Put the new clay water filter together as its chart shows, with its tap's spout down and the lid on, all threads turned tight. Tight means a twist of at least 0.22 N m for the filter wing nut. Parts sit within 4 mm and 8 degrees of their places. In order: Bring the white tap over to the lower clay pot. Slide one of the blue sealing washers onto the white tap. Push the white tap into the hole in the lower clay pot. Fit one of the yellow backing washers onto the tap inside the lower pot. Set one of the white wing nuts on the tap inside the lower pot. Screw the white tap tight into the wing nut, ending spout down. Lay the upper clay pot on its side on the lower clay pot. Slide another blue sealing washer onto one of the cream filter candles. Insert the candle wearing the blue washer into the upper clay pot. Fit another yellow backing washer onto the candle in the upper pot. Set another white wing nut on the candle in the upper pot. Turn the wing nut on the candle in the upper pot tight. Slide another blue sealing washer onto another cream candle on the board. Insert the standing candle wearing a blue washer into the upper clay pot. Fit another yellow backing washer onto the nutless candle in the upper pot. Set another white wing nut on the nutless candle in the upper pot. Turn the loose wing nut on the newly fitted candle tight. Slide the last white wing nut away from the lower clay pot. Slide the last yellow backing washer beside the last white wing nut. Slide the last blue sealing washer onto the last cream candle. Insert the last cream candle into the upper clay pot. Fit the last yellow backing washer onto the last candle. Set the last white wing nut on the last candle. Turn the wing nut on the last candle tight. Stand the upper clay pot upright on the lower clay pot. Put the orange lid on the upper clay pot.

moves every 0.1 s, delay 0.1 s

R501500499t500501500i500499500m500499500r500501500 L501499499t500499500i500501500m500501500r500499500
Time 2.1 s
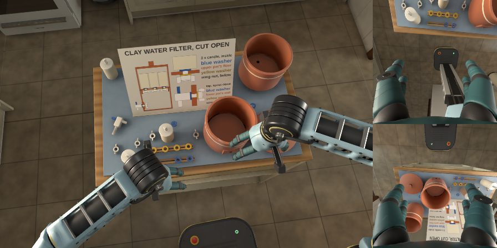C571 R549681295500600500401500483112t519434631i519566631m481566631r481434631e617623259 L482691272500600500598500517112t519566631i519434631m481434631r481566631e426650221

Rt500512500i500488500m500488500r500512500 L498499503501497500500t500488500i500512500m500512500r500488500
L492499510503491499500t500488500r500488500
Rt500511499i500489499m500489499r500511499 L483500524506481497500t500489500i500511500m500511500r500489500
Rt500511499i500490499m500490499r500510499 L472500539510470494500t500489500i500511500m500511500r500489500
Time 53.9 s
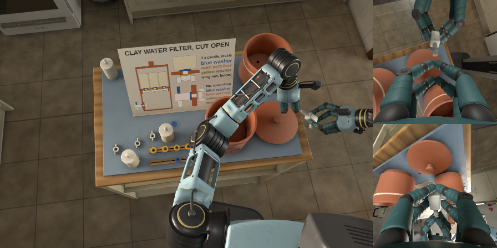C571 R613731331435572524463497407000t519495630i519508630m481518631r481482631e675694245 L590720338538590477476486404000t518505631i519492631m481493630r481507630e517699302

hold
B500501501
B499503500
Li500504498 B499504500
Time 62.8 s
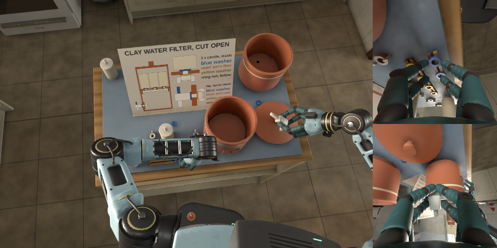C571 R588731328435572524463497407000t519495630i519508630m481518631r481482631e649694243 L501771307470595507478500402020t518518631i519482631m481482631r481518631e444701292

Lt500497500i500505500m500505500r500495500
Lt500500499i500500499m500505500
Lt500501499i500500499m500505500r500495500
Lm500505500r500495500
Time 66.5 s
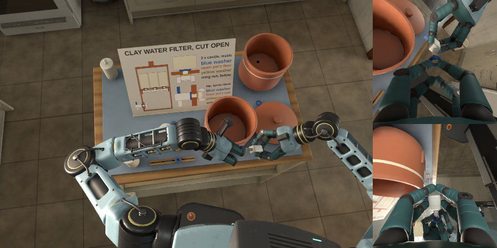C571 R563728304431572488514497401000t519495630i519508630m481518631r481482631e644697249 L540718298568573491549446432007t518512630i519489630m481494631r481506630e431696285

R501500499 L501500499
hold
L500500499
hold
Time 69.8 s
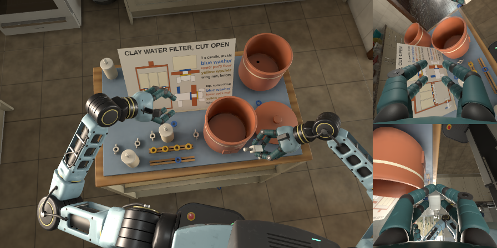C571 R563728304431572488514497401000t519495630i519508630m481518631r481482631e644697249 L486702333568565534487556418027t518522631i519478631m481478631r481522631e416698255

L490533498503501504500
hold
L498507499
hold
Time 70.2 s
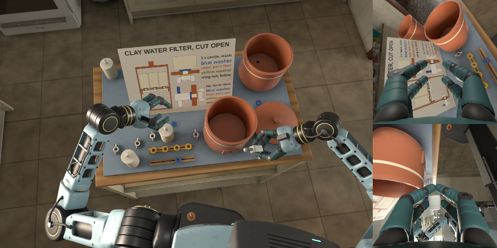C571 R563728304431572488514497401000t519495630i519508630m481518631r481482631e644697249 L482712333566566535484558420027t518522631i519478631m481478631r481522631e419705248

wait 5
L501499499
hold
hold
hold
R508499499
R519500499 L500499498
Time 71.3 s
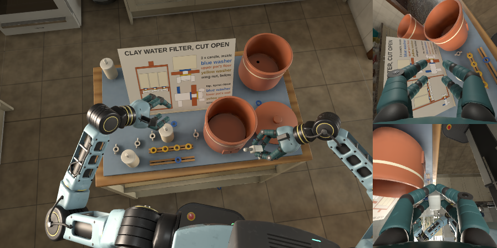C571 R563728304431572488514497401000t519495630i519508630m481518631r481482631e644697249 L482713333565567535484558420027t518522631i519478631m481478631r481522631e419705248

R538500499
R555501500
R568501500
R575501500
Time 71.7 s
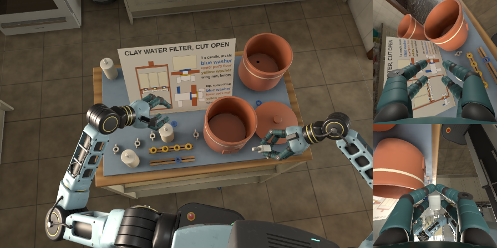C571 R572729305431572488514497401000t519495630i519508630m481518631r481482631e648695244 L482712333566567535484558420027t518522631i519478631m481478631r481522631e419705248

R579501500
R579501500
R577502500
R572501500
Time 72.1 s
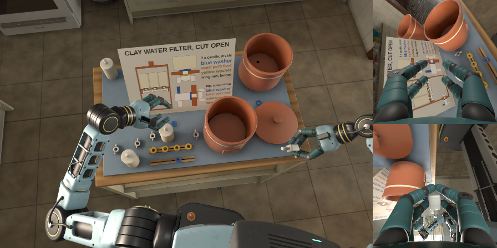C571 R597729305431572488514497401000t519495630i519508630m481518631r481482631e653690237 L483712333566567535484558420027t518522631i519478631m481478631r481522631e419705248

R558501500
R542500499
R524500499
hold
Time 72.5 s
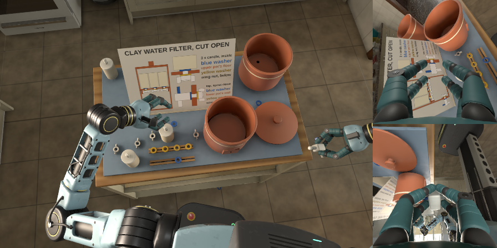C571 R617729305431571488514497401000t519495630i519508630m481518631r481482631e654688235 L483712333565567535484558420027t518522631i519478631m481478631r481522631e419705248

R504500499
hold
hold
hold
B498498500
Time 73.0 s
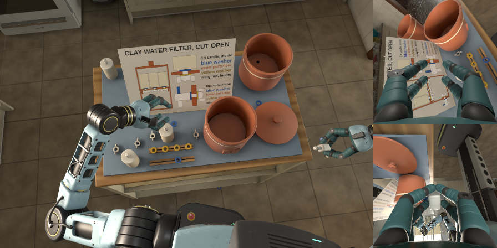C571 R620730305431572488514497401000t519495630i519508630m481518631r481482631e654688235 L483712333565567535484558420027t518522631i519478631m481478631r481522631e419705248

B490491500
B480480500
R502499495501500500500 B470470500
B462463500
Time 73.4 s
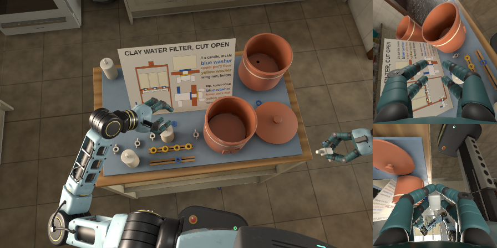C571 R623730300432572488514496401000t519495630i519508630m481518631r481482631e657687230 L485713328566567535484558420027t518522631i519478631m481478631r481522631e422705243

B457458500
B456456500
B458458500
B462463500
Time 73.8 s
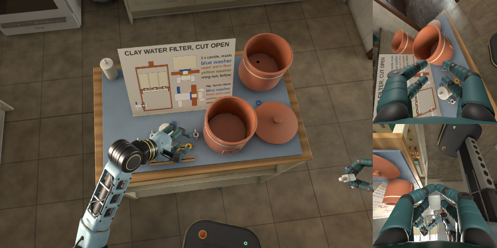C571 R638730278431572488514497401000t519495630i519508630m481518631r481482631e670687210 L500712305565567535484558420027t518522631i519478631m481478631r481522631e435705223

B469469500
B478478500
B488489500
hold
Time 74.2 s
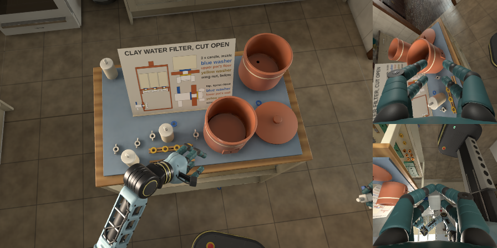C571 R647730264431572489514498401000t519495630i519508630m481518631r481482631e680688195 L510712291565567536484558420027t518522631i519478631m481478631r481522631e445705208

hold
hold
hold
hold
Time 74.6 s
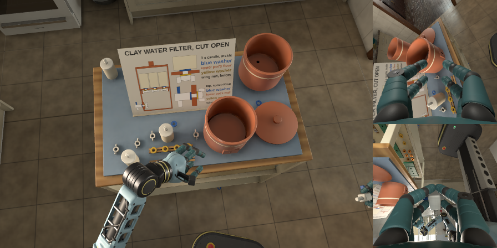C571 R646730265432572488514497401000t519495630i519508630m481518631r481482631e681688194 L509713292566567535484558420027t518522631i519478631m481478631r481522631e445705207

L502498496500500500500
hold
hold
hold
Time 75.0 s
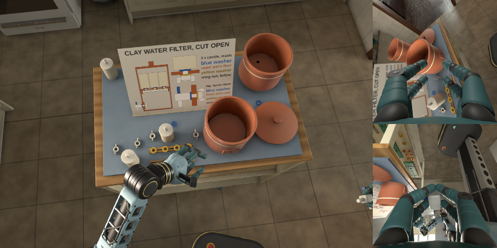C571 R646730264431572488514497401000t519495630i519508630m481518631r481482631e681688194 L509712291565567535484558420027t518522631i519478631m481478631r481522631e445705207

hold
hold
L504505497503502503500
L509513496506504506500
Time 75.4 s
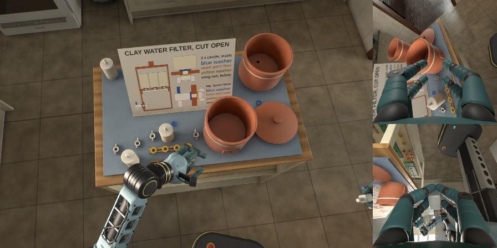C571 R646730264431572488514497401000t519495630i519508630m481518631r481482631e681688194 L509712292565567535484558420027t518522631i519478631m481478631r481522631e445705207

L518527493511509512500
L526540489515513518500
L533550486518517523500
L537556484520519526500
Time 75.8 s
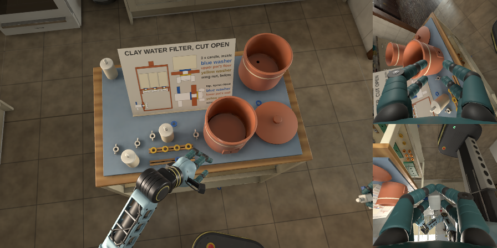C571 R646730264432572488514497401000t519495630i519508630m481518631r481482631e681688194 L515722290559571537468564430027t518522631i519478631m481478631r481522631e445705206

L539559483520521527500
L540560484520522528500e511512517
L540560484518523528500e521524518
L540560484517523529500e530533516
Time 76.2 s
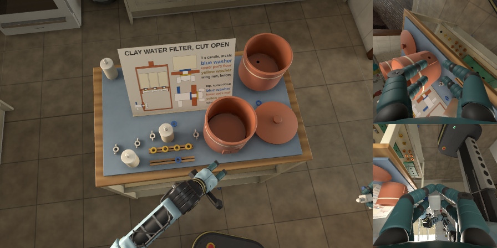C571 R646730264432572488514497401000t519495630i519508630m481518631r481482631e681687194 L527741285546578542436562454027t518522631i519478631m481478631r481522631e446705209

L540560483515524530500e537537515
L541560483514524530500
Rt500501499 L541560483512525531500
L541559484511525531500
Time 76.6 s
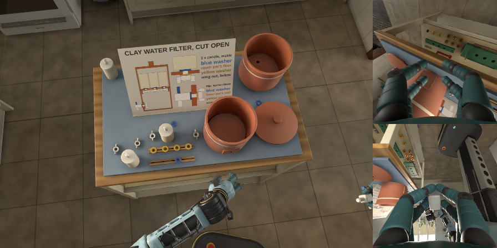C571 R646730264432572488514497401000t519495630i519508630m481518631r481482631e681687194 L539761281531584546411542484027t518522631i519478631m481478631r481522631e456716214

L540557484509525530500
L537553485508523527500
L529542488505519522500
L520530491503513516500
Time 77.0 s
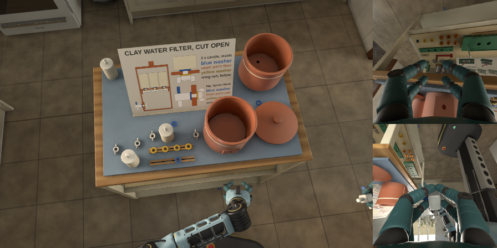C571 R647730264432572488514497401000t519494630i519508630m481518631r481482631e681688194 L552779276515586548401511512027t518522631i519478631m481478631r481522631e472726218

L511516495502508509500
Rt500502499
hold
hold
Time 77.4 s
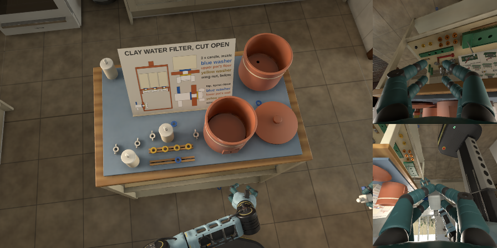C571 R647730264431572488514497401000t519494630i519508630m481518631r481482631e681687194 L556785275511586549402500521027t518522631i519478631m481478631r481522631e479728220

Rt500502500 L499500499
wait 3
L498500500
L497501500
hold
L498500499
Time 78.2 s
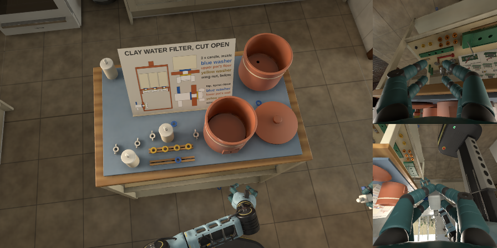C571 R647730264431572488514497401000t519494631i519508630m481518631r481482631e681688194 L555785275511586549402500521027t518522631i519478631m481478631r481522631e479728220

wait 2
R499500499 L499500499
R499502499 L499503499
R499506499e499507501 L499506500e501507500
R498510499t500503499e500512501 L499511500e501512501
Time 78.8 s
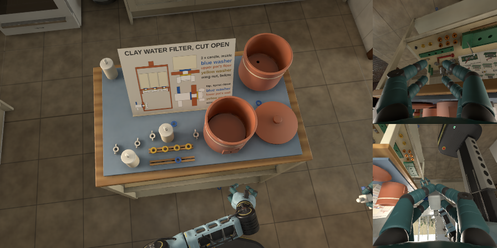C571 R647730264431572488514497401000t519494631i519508630m481518631r481482631e681688194 L555786275511586549402500521027t518522631i519478631m481478631r481522631e479728220

R498515499e500517501 L499515500e501518501
R499518499e500521501 L499519499e501521501
R499522499t500502499e500525501 L499523499e501524501
R499526499e499528501 L499527499e501527500
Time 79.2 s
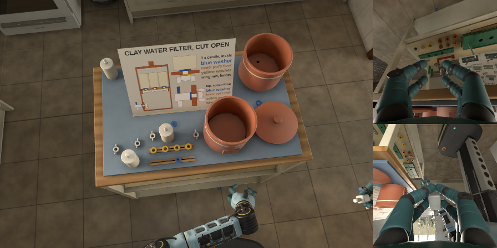C571 R646735264431572488514497401000t519495630i519508631m481518631r481482631e681692194 L555790275511586549402500521027t518522631i519478631m481478631r481522631e479733220

R499531499e499530502 L499531499e502529500
R499535499e499531502 L499534499e502530500
R499534499e499531502 L499534499e502530500
R499530500e499530501 L500531500500500500500e502529501
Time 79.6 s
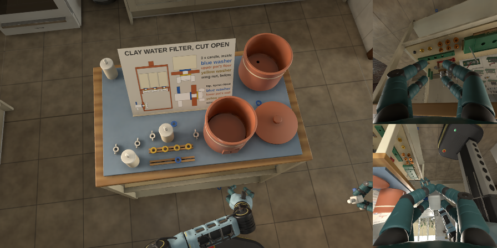C571 R647744264431572488514497401000t519495630i519508631m481518631r481482631e681701194 L555800275510586549402500521027t518522631i519478631m481478631r481522631e479742220

R499527500e499529501 L499528500e501528501
R499526499e500528501 L499527499e501528501
R498527499e500528501 L499527499e500528500
R498528499e500528501 L499528499e501528500
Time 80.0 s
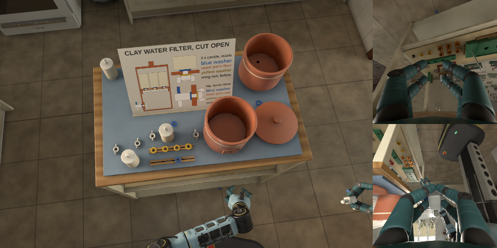C571 R647754264431572488514497401000t519495630i519508631m481518631r481482631e681710194 L555810275510586549402500521027t518522631i519478631m481478631r481522631e479751220

R499527499e500528501 L499527499e501528500
R499527499e499529501 L499528500e501528500
R499526499e500528501 L499527500e501528501
R499526499e500528501 L500527500e501528501
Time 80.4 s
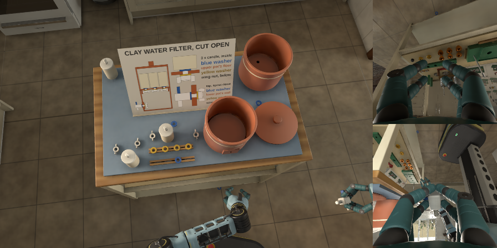C571 R647763264431572488514497401000t519495630i519508631m481518631r481482631e681719194 L555819275510586549402500521027t518522631i519478631m481478631r481522631e479760220

R499528499e500529501 L500528499e501528501
R499527499e499529501 L499528499e501528500
R499527499e499528501 L499527499e500528500
R499526499e500528501 L499526499e500528500
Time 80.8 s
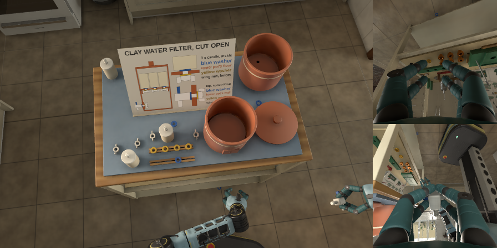C571 R647772264431572488514497401000t519495630i519508631m481518631r481482631e681728194 L555828275510586549402500521027t518522631i519478631m481478631r481522631e479769220

R499526499e500528501 L499526499e500528501
R499528500e499529501 L499528500e501528501
R499528500e499528501 L499528500e501528501
R499528500e499528501 L499528500e501528500
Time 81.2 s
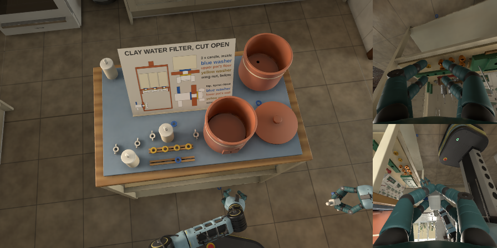C571 R647781264431572488514497401000t519495630i519508631m481518631r481482631e681737194 L555836275510586549402500521027t518522631i519478631m481478631r481522631e479778220

R499526499e500528501 L500527499e501528500
R499525499e500528501 L500526499e500528501
R499527499e500529501 L500528499e500528501
R499527499e500529501 L499527500e500528501
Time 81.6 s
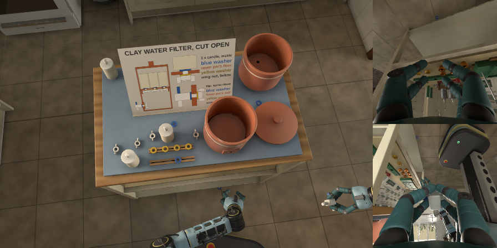C571 R647790264431572488514497401000t519495630i519508631m481518631r481482631e681746194 L555845275510586549402500521027t518522631i519478631m481478631r481522631e479787220

R499528499e500529501 L499528500e500528500
R499528499e500529501 L499528500e501528500
R499527499e500528501 L499527499e500528500
R499526500e500528501 L499527499e500528500
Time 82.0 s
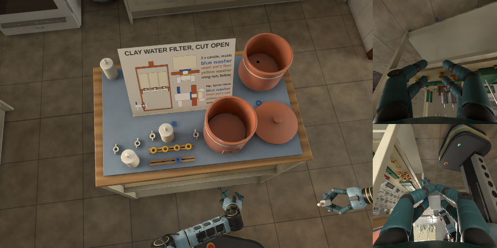C571 R646799264431572488514497401000t519495630i519508631m481518631r481482631e681755194 L555854275510586549402500521027t518522631i519478631m481478631r481522631e479796220

R499527500e500528501 L499528499e500528500
R499527500e500528501 L499528500e501528500
R499527499e500528501 L500527500e501528500
R499526499e500528501 L500527500e501528501
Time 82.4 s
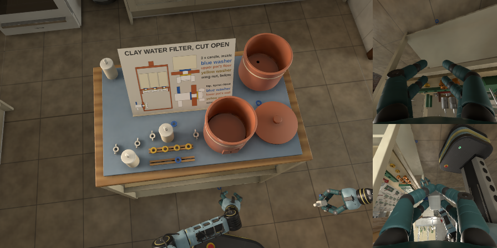C571 R646808264431572488514497401000t519495630i519508631m481518631r481482631e681764194 L555863275510586549402500521027t518522631i519478631m481478631r481522631e479805220

R499527499e500529501 L500528499e501528501
R499527499t500501499e500529501 L499528499e500528501
R499528499e500529501 L499528500e500528500
R499527499e500529501 L499528500e500528500
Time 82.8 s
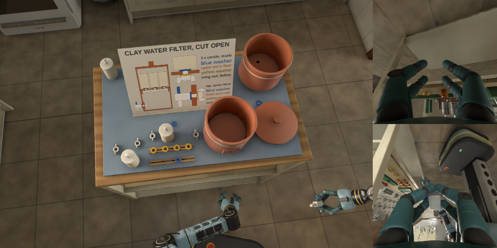C571 R646817264431572488514497401000t519495630i519508631m481518631r481482631e681773194 L555872275510586549402500521027t518522631i519478631m481478631r481522631e479814220

R499526500e500528501 L499526500e500528500
R500523500e500527501 L500524499e500528501
R499519500e500525501 L500520499e499526501
R500515499t500502499e500520500 L500515500e500521501
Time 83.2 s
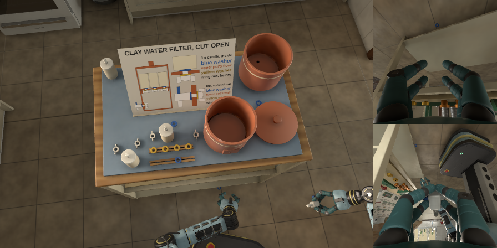C571 R646825264431572488514497401000t519494630i519508630m481518631r481482631e681782194 L555881275510586549402500521027t518522631i519478631m481478631r481522631e479823220

R499510499e500514500 L499511500e500514501
R499506499
hold
hold
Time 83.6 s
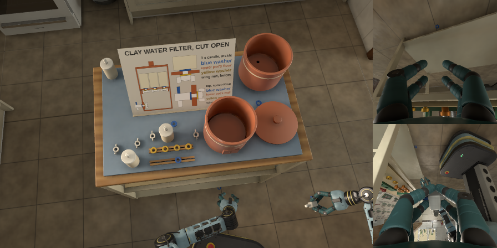C571 R646829264431572488514497401000t519494630i519508630m481518631r481482631e681787194 L555885275510586549402500521027t518522631i519478631m481478631r481522631e479828220

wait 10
Ri500496498
hold
Rt500503499
Ri500497499
hold
hold
hold
hold
hold
hold
hold
Rt500502499
hold
R500500500
R500502500e500503501 L500503500e501504500
R499507499e500508501 L500507500e501508500
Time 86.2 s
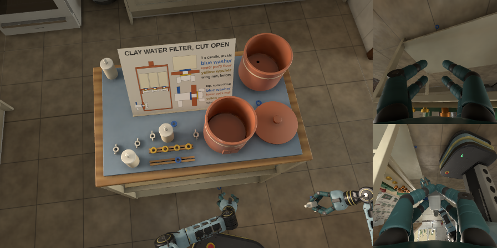C571 R646830264431572488514497401000t519495630i519508630m481518631r481482631e681788194 L555885275510586549402500521027t518522631i519478631m481478631r481522631e479828220

R499512499e500513500 L500513500e501514500
R499517499e500519500 L500517499e500518500
R499522500e500523501 L499523499e500523500
R499527500e499527501 L499527499e500526500
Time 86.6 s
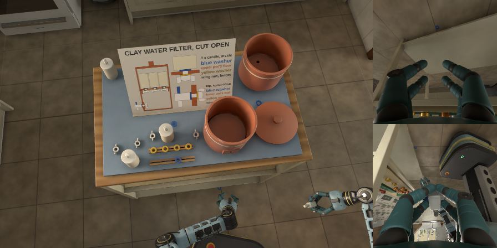C571 R646833264431572488514497401000t519495630i519508630m481518631r481482631e681791194 L555889275510586549402500521027t518522631i519478631m481478631r481522631e479832220

R499532500e499530501 L499532500e501528500
R500532499e499530501 L500532500e501529500
R500531499e499530501 L500532500e501529500
R500529499e500529501 L500529500e501529500
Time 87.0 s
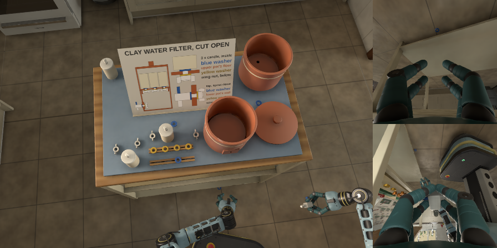C571 R646843264431572488514497401000t519495630i519508630m481518631r481482631e681800194 L555899275510586549402500521027t518522631i519478631m481478631r481522631e479840220

R499528500e500529501 L500528499e500529500
R499528500e500529501 L500528499e500529500
R499528500e500529501 L500529499e500529500
R499528499e500530500 L499530500e500529500
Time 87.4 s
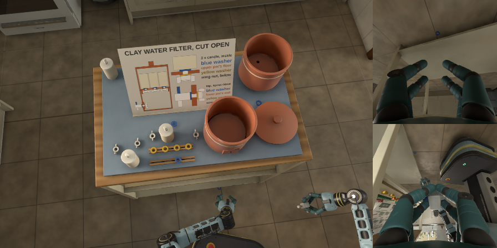C571 R646853264431572488514497401000t519495630i519508630m481518631r481482631e681809194 L555908275510586549402500521027t518522631i519478631m481478631r481522631e479849220

R499527499e500529500 L499528500e500529500
R499528499e500530500 L499529500e500529500
R500527500e500529501 L500527500e500529500
R500528500e500530501 L500529500e501529500
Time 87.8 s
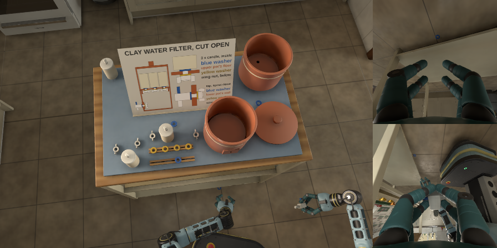C571 R646862264431572488514497401000t519495630i519508630m481518631r481482631e681818194 L555917275510586549402500521027t518522631i519478631m481478631r481522631e479859220

R500527500e500529501 L500527500e500529500
R499528499e500529500 L500529500e500529500
R499529499e500529500 L500529500e500529500
R499528499e500529500 L500528500e500529500
